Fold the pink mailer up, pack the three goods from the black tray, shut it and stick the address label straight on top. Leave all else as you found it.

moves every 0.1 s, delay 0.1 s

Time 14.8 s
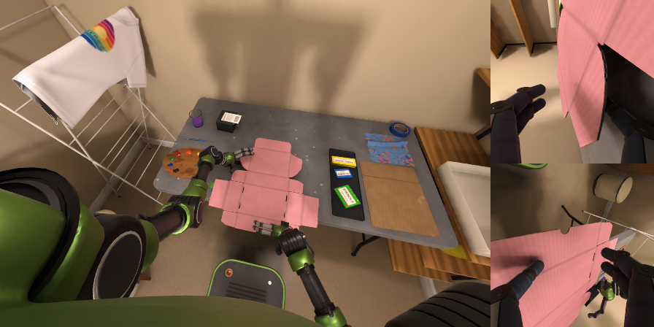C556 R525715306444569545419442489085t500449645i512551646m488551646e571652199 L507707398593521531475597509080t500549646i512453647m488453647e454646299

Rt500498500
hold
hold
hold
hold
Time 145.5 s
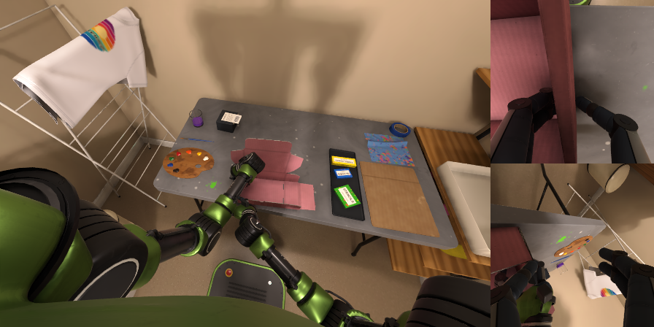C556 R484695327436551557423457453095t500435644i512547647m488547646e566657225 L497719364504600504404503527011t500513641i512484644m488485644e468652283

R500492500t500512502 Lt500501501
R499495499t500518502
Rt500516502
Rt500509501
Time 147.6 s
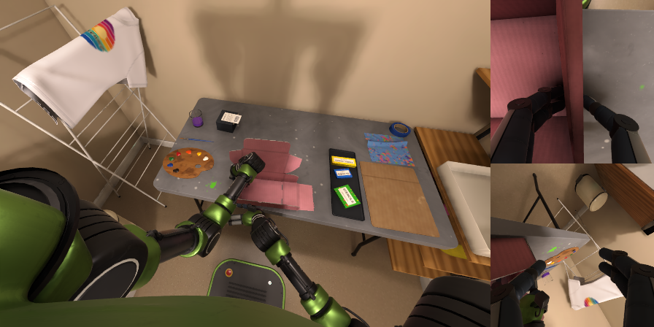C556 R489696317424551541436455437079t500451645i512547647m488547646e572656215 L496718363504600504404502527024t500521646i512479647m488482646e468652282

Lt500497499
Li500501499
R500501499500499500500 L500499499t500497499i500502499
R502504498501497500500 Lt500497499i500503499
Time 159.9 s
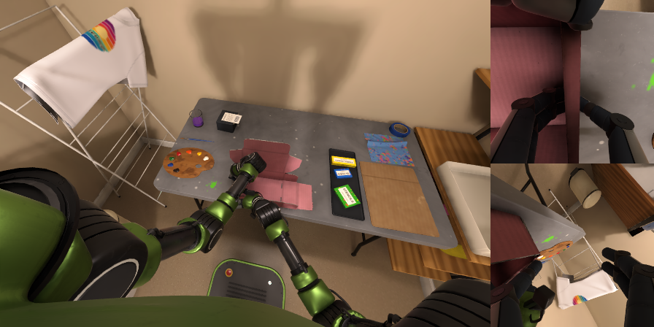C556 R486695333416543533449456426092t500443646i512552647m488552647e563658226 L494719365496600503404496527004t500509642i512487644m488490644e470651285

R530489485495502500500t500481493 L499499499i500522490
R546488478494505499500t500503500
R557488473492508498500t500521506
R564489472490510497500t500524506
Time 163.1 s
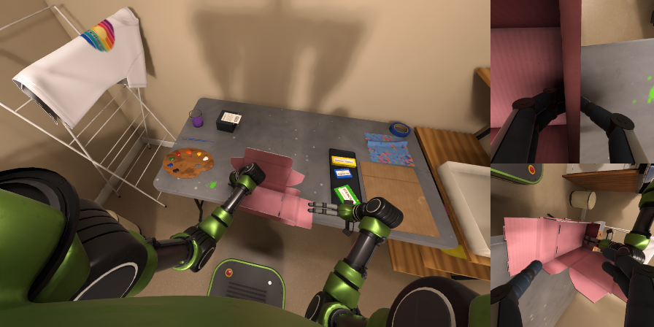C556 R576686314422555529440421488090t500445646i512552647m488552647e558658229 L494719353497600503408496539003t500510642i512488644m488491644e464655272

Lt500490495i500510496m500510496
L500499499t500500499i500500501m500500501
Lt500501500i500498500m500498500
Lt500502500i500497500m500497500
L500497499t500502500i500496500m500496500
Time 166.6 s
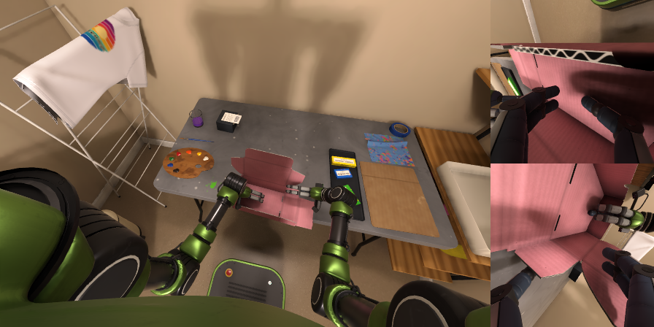C556 R561705347418543538445423468090t500446646i512552647m488552647e564657242 L517716340565576501429561537033t500522644i512473646m488472646e453658257

R503503500 L501510497t500518504
R503503495 Lt500519504
R500501485t500504500i500496500m500496500 Lt500521504
R493499475t500512500i500490500m500490500 L502510497t500522504
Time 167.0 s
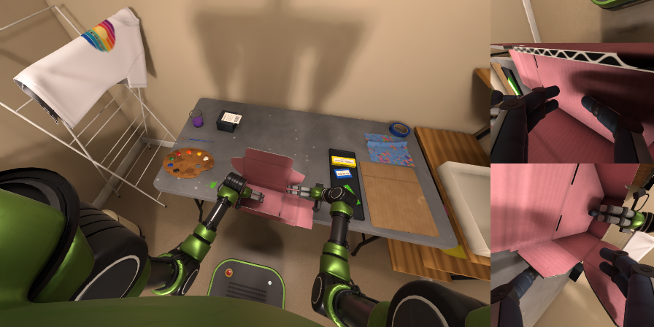C556 R562706347418543538445423468081t500450646i512548647m488548647e564657242 L517716340565576501429560537032t500522644i512473646m488472646e453658257

R484497467t500501500i500501500m500501500 Lt500524504
R473497469t500498500i500503500m500503500 Lt500525504
R464497475t500495500 Lt500527504
R459498487 Lt500528504
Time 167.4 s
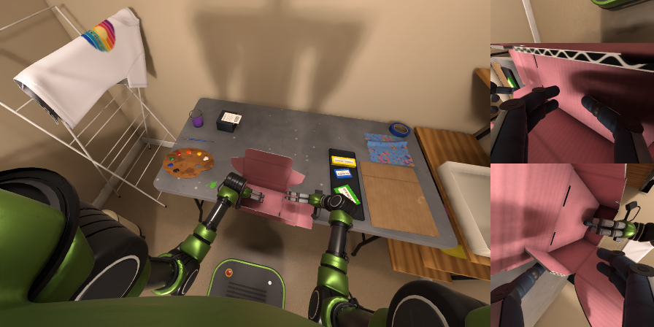C556 R558705338418543538444423468076t500453646i512546647m488546647e560658233 L517716340565576501429560537033t500522644i512473646m488472646e453658257

R458499499t500499500 Lt500529503
R461500512 Lt500530503
R465501523 Lt500531503
R474501528 Lt500531502
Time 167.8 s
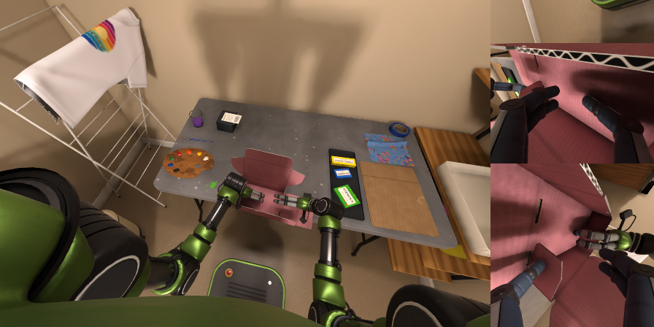C556 R544705336418544538444423468081t500450646i512547647m488547647e558658227 L517716341565576501429560537034t500524644i512473646m488472646e453658258

R483501529t500501500 Lt500532502
R491500523t500502500 Lt500533502
R496500516
R499500509 Lt500533502
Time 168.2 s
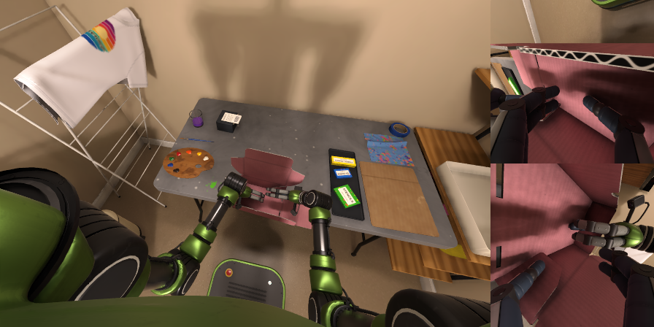C556 R537705344418543538445423468080t500450646i512547647m488547647e560658234 L517716341565576501429560537035t500525645i512473646m488472646e453658258

Lt500534501
R503500494
R508499480 Lt500535501
R516500470t500500499
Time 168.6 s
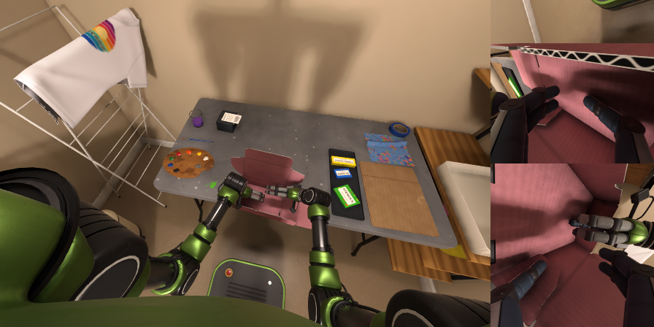C556 R537705346418543538445423469079t500452646i512547647m488547647e560658235 L517715341565576501429560537036t500525644i512473646m488472646e453658258

R526500467
R536500472 Lt500535501
R544500477t500499500 Lt500535501
R538501484 L499513499t500535501
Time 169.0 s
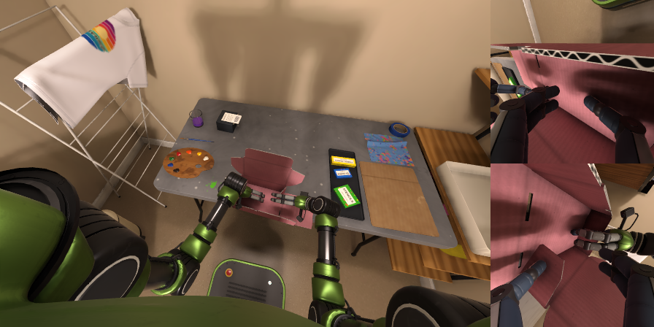C556 R543705337418543538445423468078t500452645i512547647m488547647e558658227 L517715341566576501429561537036t500526644i512473646m488472646e453658258

R524501492
Rt500500501
Lt500536501
hold
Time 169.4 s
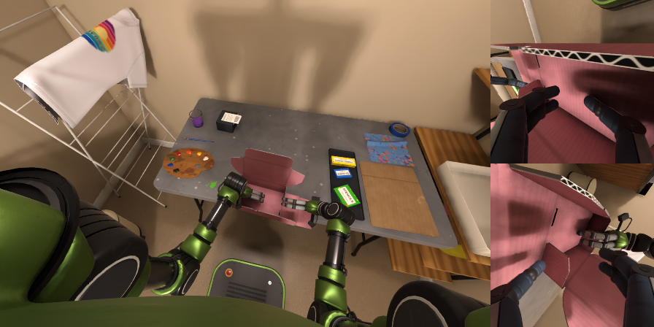C556 R554705331418543538445423468079t500451645i512547647m488547647e557658226 L517715341566576501429561537036t500526644i512473646m488472646e453658258

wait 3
R500501502
R500502503
hold
R499501503
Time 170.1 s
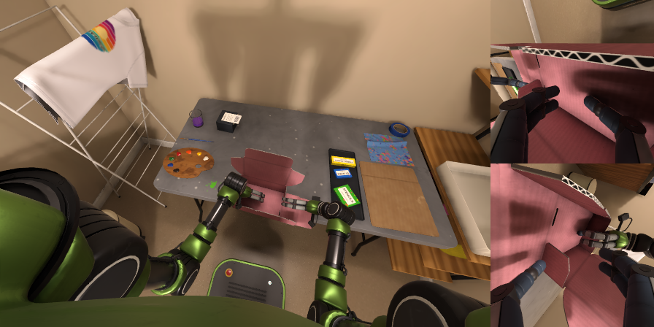C556 R554705331418543538445423468079t500451646i512547647m488547647e557658226 L517715341566575501429561537036t500526644i512473646m488472646e453658258

hold
hold
hold
R511501479489503502500 L499512499
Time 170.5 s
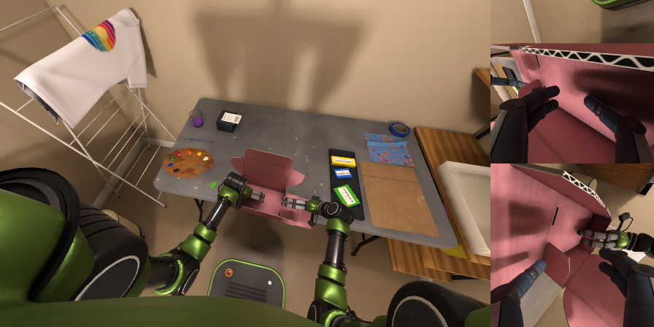C556 R554705332418543538445423468079t500451646i512547647m488547647e557658227 L517715341566575501430561537036t500526644i512473646m488472646e453658258

R520501455478506504500 L499511499
R524502436470509505500
R519503432469510506500
R507503444473508508500 L499511499
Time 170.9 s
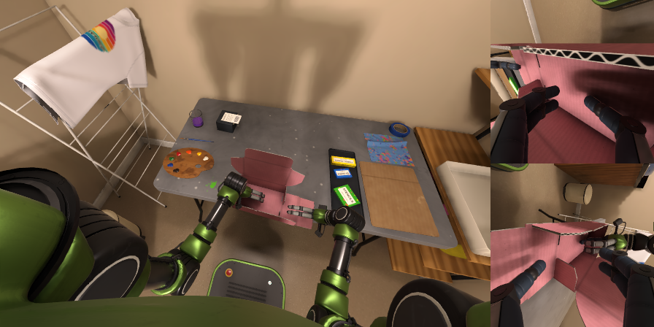C556 R560705317419548533447416491079t500451646i512547647m488547647e555657223 L517715340566576501430561537037t500527645i512473646m488472646e453658258

R494502463479506510500
R476499489484502513500
R466498509488499515500
R474497522493497512500
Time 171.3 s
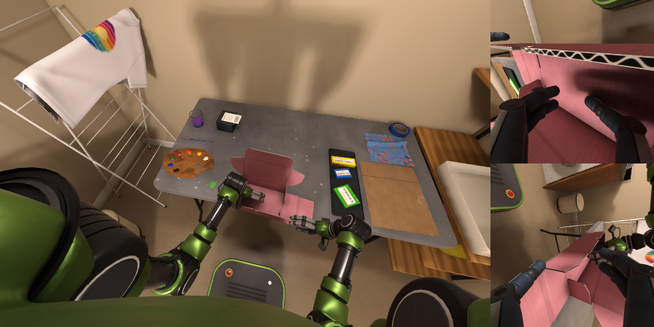C556 R557706305415545527458411515079t500451646i512547647m488547647e552657220 L518715341566575501430561537038t500527645i512473646m488472646e453658258

R490497528496498507500
R500497535
R499496541
R490496542
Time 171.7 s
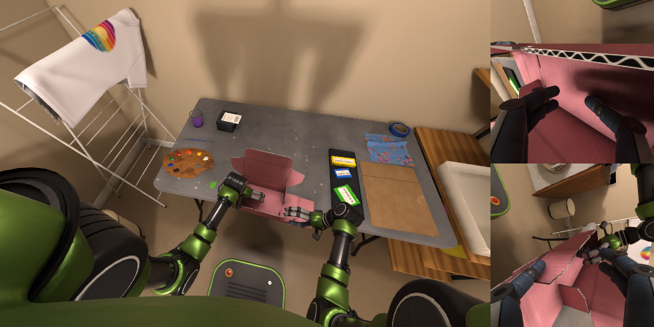C556 R553704315411539523465408519080t500451646i512547647m488547647e557658228 L517715341566575501430561537038t500527645i512473646m488472646e453658258

R480497539
R470498531
R463499521
R459500508t500501499
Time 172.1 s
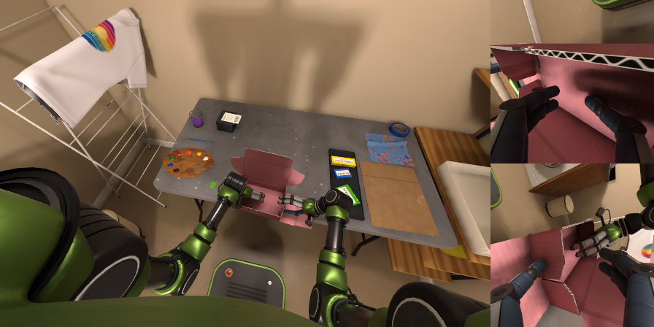C556 R546703326411539523465408519080t500451646i512547647m488547647e561658236 L517715340566576501429561537038t500527645i512473646m488472646e453658258

R459501498
R465502490
R474502487
R484502489t500501500
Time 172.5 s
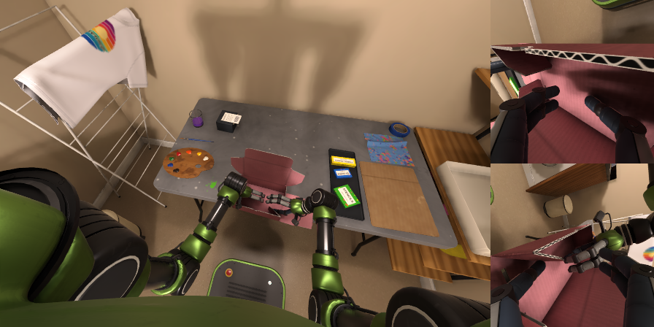C556 R533703326411539523464408519079t500451645i512548647m488547647e560658233 L518715340566575501430561537038t500527645i512473646m488472646e453658258

R491502493
R496501497t500501501
R500501500500500500500
R511500509
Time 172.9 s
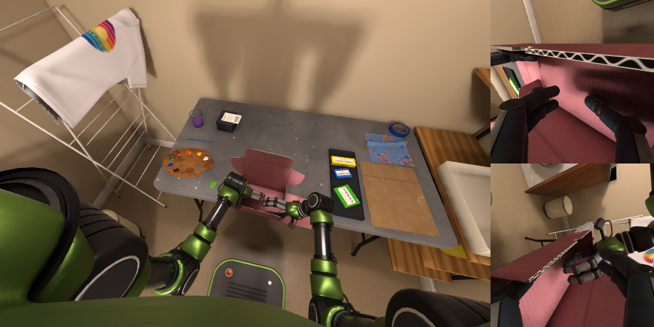C556 R530704323411539523465408519079t500452645i512547647m488547647e559658230 L518715340566575501430561537038t500527645i512473646m488472646e453658258

R523499517
R535498518
R542499512
R547500502t500499500
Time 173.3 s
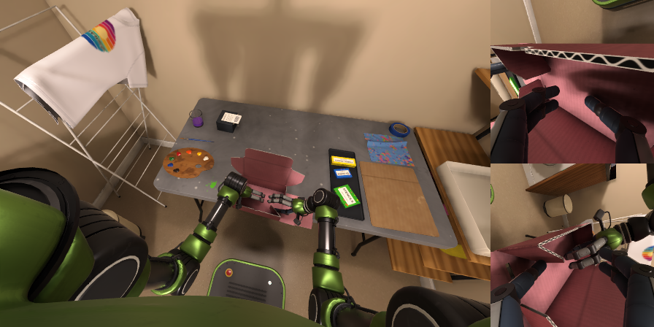C556 R538703327411539523465408519078t500452646i512547647m488547647e560658234 L518715340566575501430561537038t500527645i512473646m488472646e453658258

R548500495
R535500494
hold
R505501499
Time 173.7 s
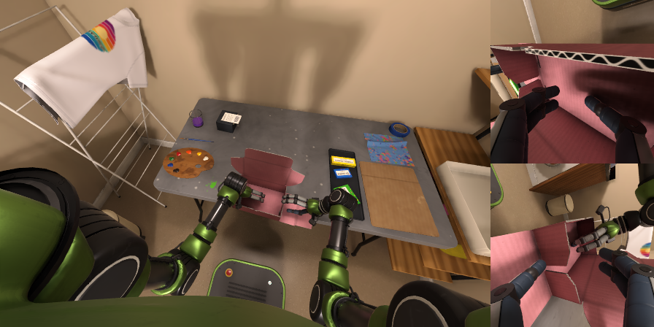C556 R552703326411539523465408518079t500452646i512548647m488547647e562658238 L517715340566575501430561537038t500527645i512473646m488472646e453658258

hold
hold
hold
R505501477498506497500t500508500i500492500m500492500
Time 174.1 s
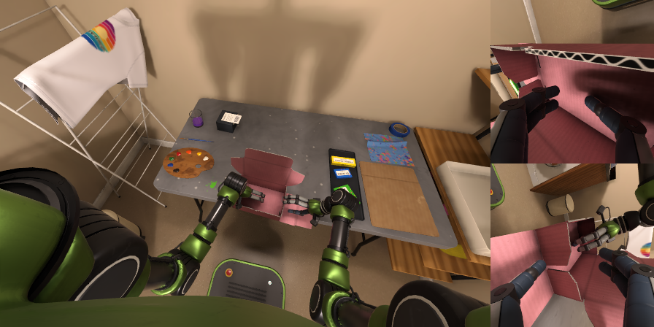C556 R553703326411539523465408519079t500452646i512547647m488547647e562658238 L518715340566575501430561537038t500527645i512473646m488472646e453658258

R511502454497512495500t500503500i500498500m500498500
R515510441498515494500t500514499i500489500m500489500
R515520445500514494500t500505500i500495500m500495500
R518535454502512496500t500505500i500495500m500495500
